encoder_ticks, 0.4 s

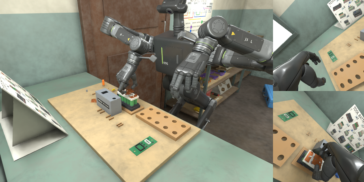R joints 125 10 -104 100 85 -80 88, 477 32 107, -17 -10 -98, 99 0 -17, 21, tips 16 22 107, 17 70 108, 6 45 63, -10 42 56, -22 41 51. L joints 122 73 -85 115 83 -83 42, 483 329 210, 0 0 -100, -100 1 0, 53, tips 15 -12 125, 24 -81 126, 6 -81 125, -10 -40 66, -21 -39 59. Torso joints 177. Base. Camera 952 608 468, -61 -67 -43, -74 68 -1
3467,2159,859,3185,3011,1137,3049,21,16,22,107,17,70,108,6,45,63,-10,42,56,-22,41,51,3438,2875,1082,3351,2987,1100,2521,53,15,-12,125,24,-81,126,6,-81,125,-10,-40,66,-21,-39,59,177,0,0,2048

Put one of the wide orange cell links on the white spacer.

3464,2160,857,3186,3007,1140,3049,5,16,28,105,18,62,105,6,45,63,-10,42,56,-21,41,51,3438,2875,1082,3351,2987,1100,2520,54,15,-13,125,24,-81,126,6,-81,125,-10,-40,66,-21,-39,60,177,0,0,2048
